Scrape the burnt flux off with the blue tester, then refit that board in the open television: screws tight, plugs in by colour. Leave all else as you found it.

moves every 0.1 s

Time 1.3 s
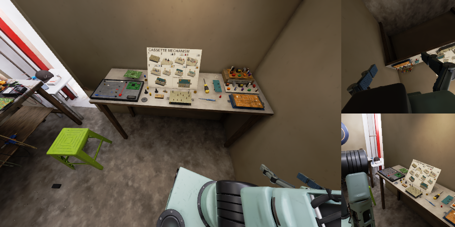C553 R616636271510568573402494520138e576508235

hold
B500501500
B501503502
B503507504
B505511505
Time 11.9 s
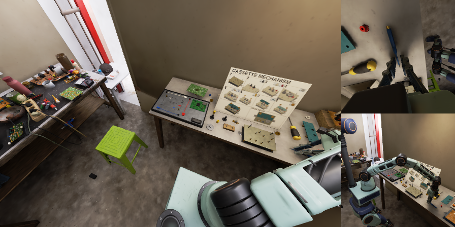C553 R683663302487599511456505410019e620553270

hold
hold
hold
hold
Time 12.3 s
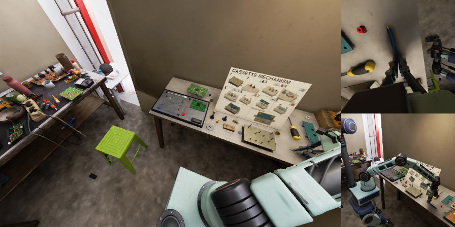C553 R683663301487599511455504411004e620552270

hold
R501511507
R501499507
R500485507
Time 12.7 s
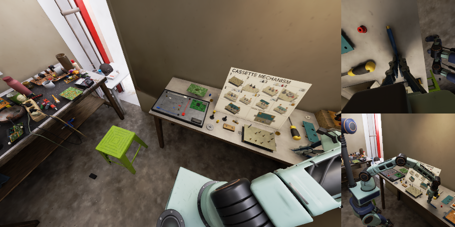C553 R682663302487598512455505411003e619552270

R499467501
R496456499501499500500
R484462503502494500500
R469471507504489499500
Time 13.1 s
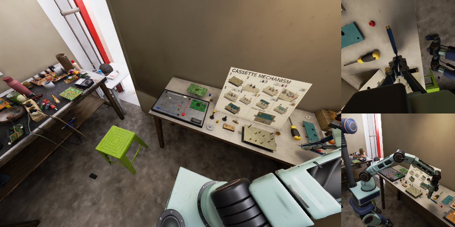C553 R679648303487598514458507409003e613542268

R457477509505486498500
R451482510506485497500
R449485511507483497500
R449485512506483497500
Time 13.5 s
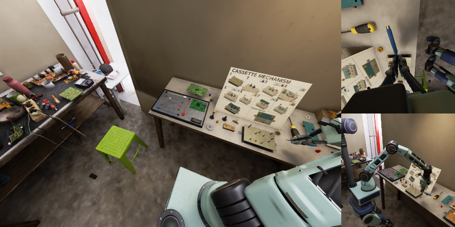C553 R659640307488597520480518404003e599525263

R450486513506484497500
R449486515507483497500
R450487515507483496500
R451488517506483496500
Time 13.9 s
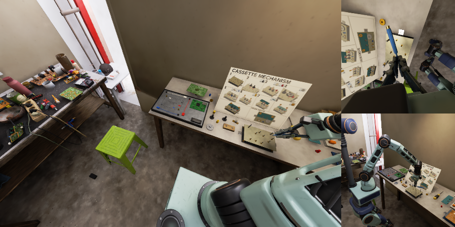C553 R640634312488596526503526404003e585514258

R451490519506484496500
R451491521507483495500
R452492522507483495500
R453493524507484494500
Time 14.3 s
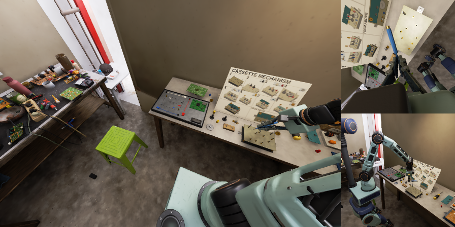C553 R615630322488594533532535412003e572508255

R454495527507484494500
R454496529507484494500
R457497531506484494500
R458499533507484493500
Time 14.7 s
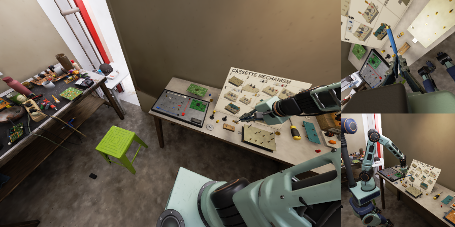C553 R598628332489592539553538424003e564505255

R458501535507485493500
R459501536507485493500
R461503538507485493500
R463504539507486492500
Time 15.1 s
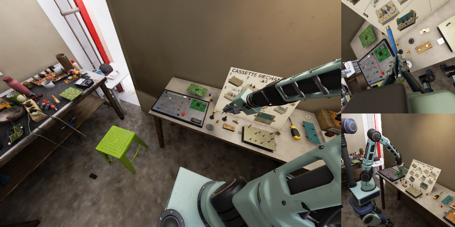C553 R578629350489588546575537445003e563506259

R465505540506487492500
R465506541506487492500
R466507543506487492500
R467508542506487492500
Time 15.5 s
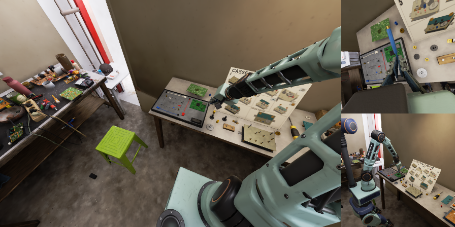C553 R562632367490586551588531465003e564509270

R469509543506487492500
R470510544506488492500
R471510544506489492500
R471510544506489491500
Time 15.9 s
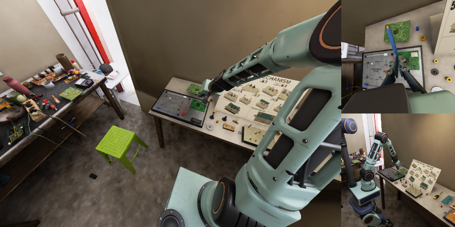C553 R549636386490582556596522485003e560515286

R472511545506488491500
R472512545506488491500
R474512544506489491500
R475511543506490491500
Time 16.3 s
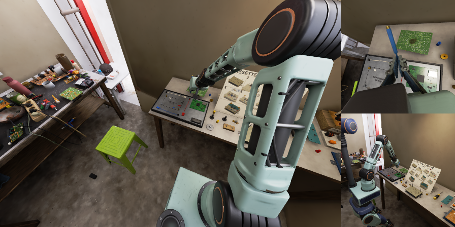C553 R536641405490579561600509504003e550524301

R479510537505492492500
R485507527504494494500
R493503514
R499501505
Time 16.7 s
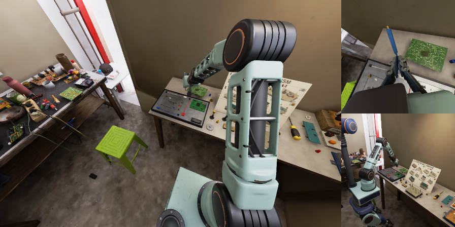C553 R529644417491576564599500513003e543531308

hold
hold
hold
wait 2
R501495498
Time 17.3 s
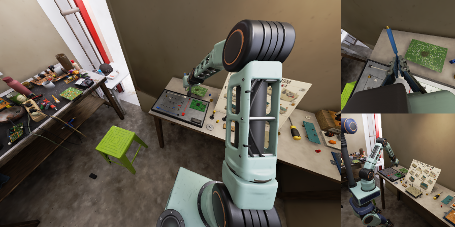C553 R529644417491576564599500513003e543531309

R501491497
R500492498499500499500
hold
hold
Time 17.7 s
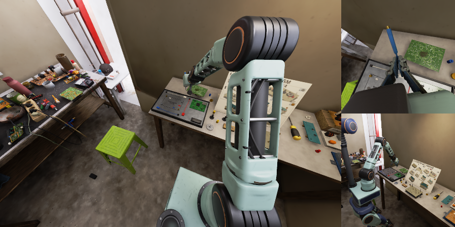C553 R529641416492577564599500513003e542529307

hold
hold
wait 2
R510503507503500501500
R519507516505499501500
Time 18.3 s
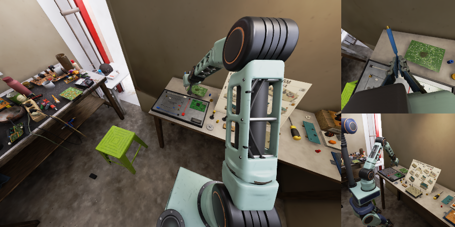C553 R531642418492576565599499513003e544530308

R526509522506499502500
R530509525508500502500
R531509525509500501500
R530510524508500501500
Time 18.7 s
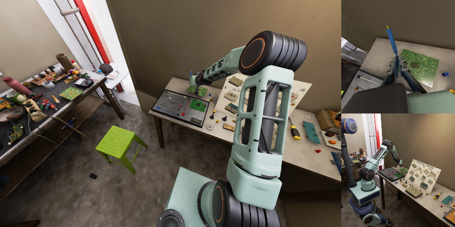C553 R543646428490569572599500514003e560539313

R526510520507500501500
R521510514505500501500
R512510505503500501500
R504510497
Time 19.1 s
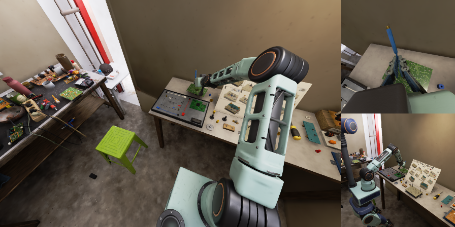C553 R551651434489563577599500514003e571548316

R501507496
hold
hold
hold
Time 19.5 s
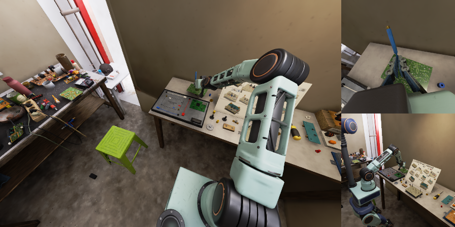C553 R552652433489563577599501514003e572549316

R500504498
R501507495
R502508486
R503508477
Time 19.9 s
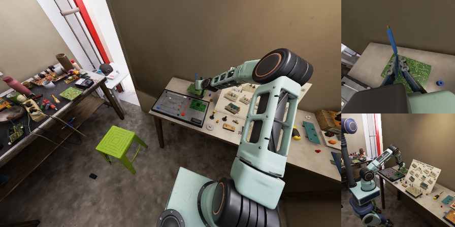C553 R552652430489561578599500514003e574548315

R503508472
R504507474
R502501480
R501496491
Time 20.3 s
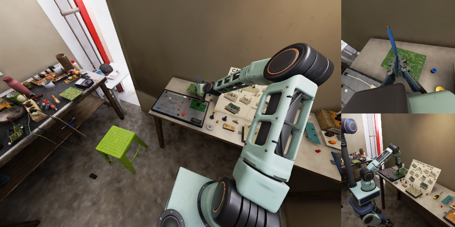C553 R553652421489563577599501514003e577544310

R497495522
R493497548
R495507533
R499510503
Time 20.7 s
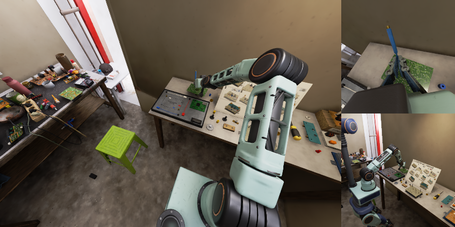C553 R551652433489563577599501514003e572548316

R503507483
R504507476
R504507472
R504506473
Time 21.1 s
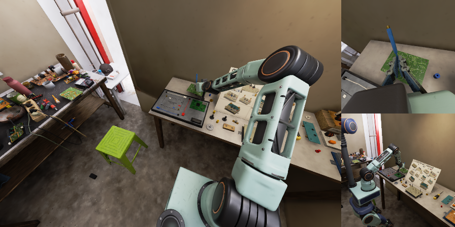C553 R553652425489561578599500514003e575546313

R503501480
R502496491
R497495522
R494498547
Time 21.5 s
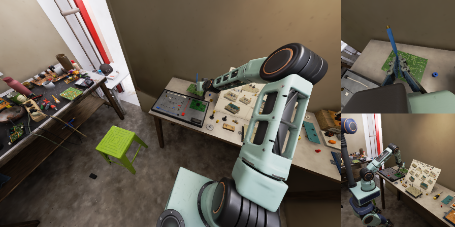C553 R552651428489563577599501514003e575544312

R496507533
R500510503
R503507482
R504507476
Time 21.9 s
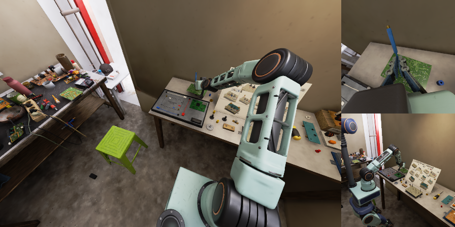C553 R552652431489561578599500514003e573548315

R504507473
R504506474
R503501480
R502495491
